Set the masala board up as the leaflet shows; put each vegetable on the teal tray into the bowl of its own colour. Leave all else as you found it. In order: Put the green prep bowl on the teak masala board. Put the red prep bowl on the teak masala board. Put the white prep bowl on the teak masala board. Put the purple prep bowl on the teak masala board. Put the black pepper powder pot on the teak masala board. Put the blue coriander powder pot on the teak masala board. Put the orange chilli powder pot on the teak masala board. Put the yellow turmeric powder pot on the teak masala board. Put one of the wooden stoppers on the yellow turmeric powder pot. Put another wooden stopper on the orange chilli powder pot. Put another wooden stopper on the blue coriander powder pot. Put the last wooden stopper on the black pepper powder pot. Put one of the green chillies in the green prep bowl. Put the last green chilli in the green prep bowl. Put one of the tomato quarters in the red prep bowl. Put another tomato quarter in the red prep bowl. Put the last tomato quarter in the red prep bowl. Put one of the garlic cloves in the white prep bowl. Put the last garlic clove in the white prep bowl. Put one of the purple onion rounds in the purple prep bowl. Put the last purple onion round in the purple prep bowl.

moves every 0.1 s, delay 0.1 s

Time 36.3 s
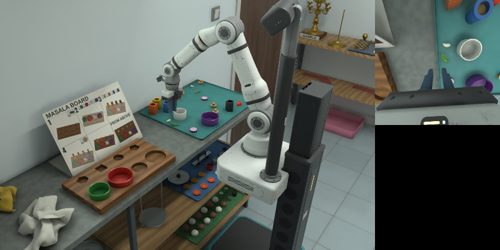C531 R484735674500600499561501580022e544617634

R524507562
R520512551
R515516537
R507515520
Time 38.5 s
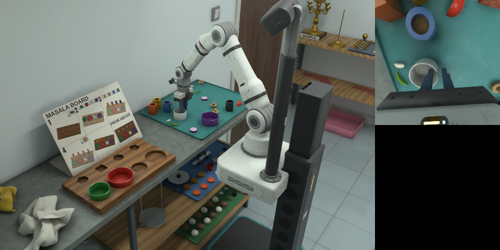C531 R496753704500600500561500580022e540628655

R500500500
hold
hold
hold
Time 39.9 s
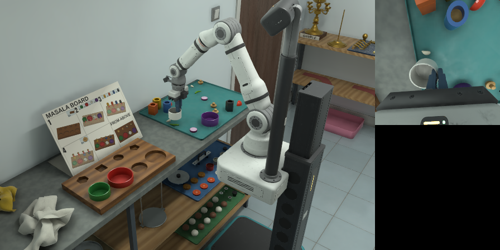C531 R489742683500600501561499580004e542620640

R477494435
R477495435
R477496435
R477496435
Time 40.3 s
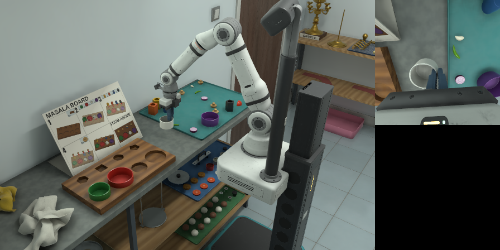C531 R479739656500600501561499580004e541617627

R477496435
R477496435
R477496435
R477497435
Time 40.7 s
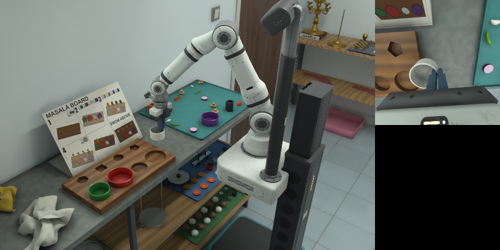C531 R469738628500600501561499580004e537616616

R477498435
R477501435
R478504438
R481510449
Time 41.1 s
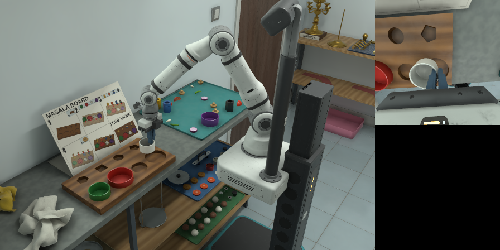C531 R460737601500600501561499580004e532619605

R486514464
R492514481
R497510493
R500505498
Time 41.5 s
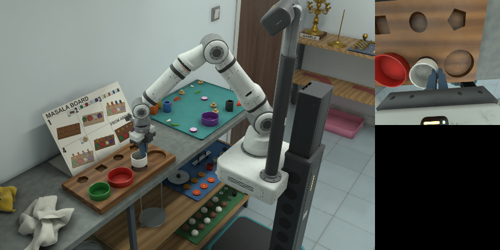C531 R454742585500600500561499580004e525624597

R500502500
hold
hold
hold
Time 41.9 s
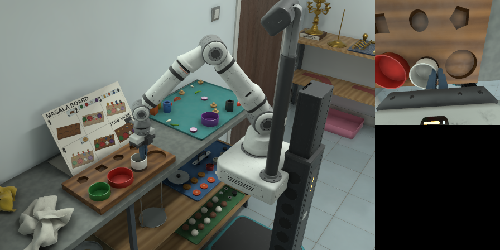C531 R454744584500600500561500580004e524625597

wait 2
R500500500
R500502500
R500503500
R500503500
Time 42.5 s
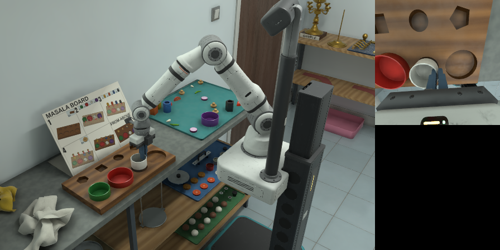C531 R454744584500600500561500580004e524625597

R500503500
R501504500
R500505500
R500505500
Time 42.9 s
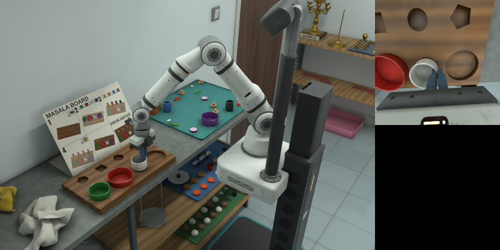C531 R454746584500600500561500580004e523626597

R500505500
R500504500
R500504500
R500505500
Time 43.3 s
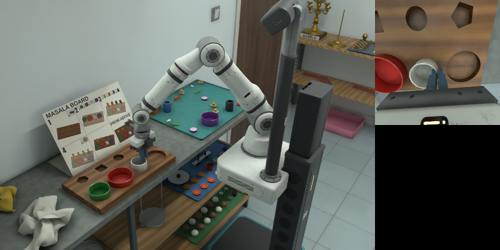C531 R454748584500600500561500580004e522627597

R501505500
R500505500
R500503500
hold
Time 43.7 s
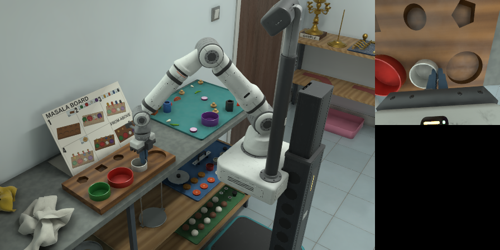C531 R454750584500600500561500580004e521627597

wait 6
R500500500500499500514
hold
R500500500500500500500
hold
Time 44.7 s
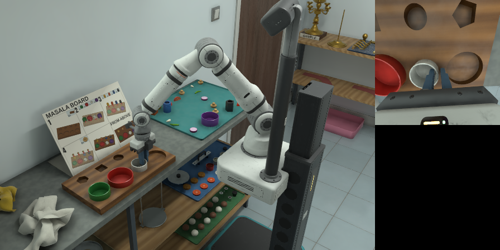C531 R454750585500600500560500580018e521628597

hold
hold
R500488500
R502477502500500500504
R508473510
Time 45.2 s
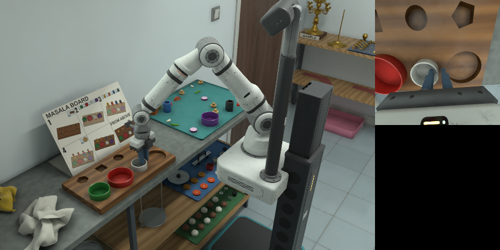C531 R454747585500600500560500580018e522627597

R517477521
R527482535
R535487546
R539491551
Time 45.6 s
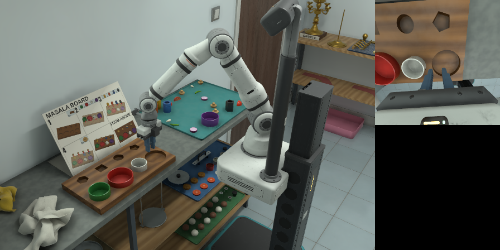C531 R462738596500600500560500580022e531620602

R540495552
R541497552
R541498553
R540498553
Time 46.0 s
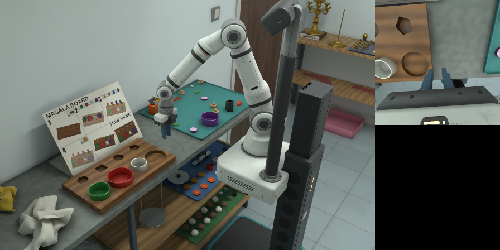C531 R479736617500600499560501580022e545613610

R540499553
R541499553
R541499553
R541499553
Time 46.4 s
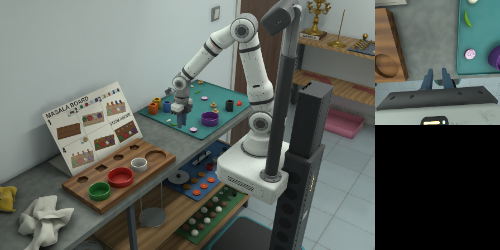C531 R497735640500600499560501580022e556609617

R540499553
R540498553
R541499553
R541500553
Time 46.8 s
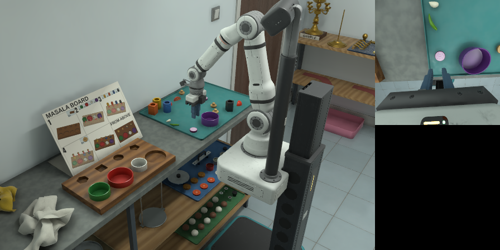C531 R514735662499600499560501580022e563608622

R540502553
R540505552
R538508549
R530512540
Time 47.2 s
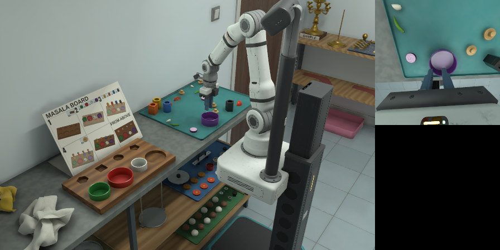C531 R531736683499600499560501580022e567609630

R520515528
R510514515
R504511506
R501506501
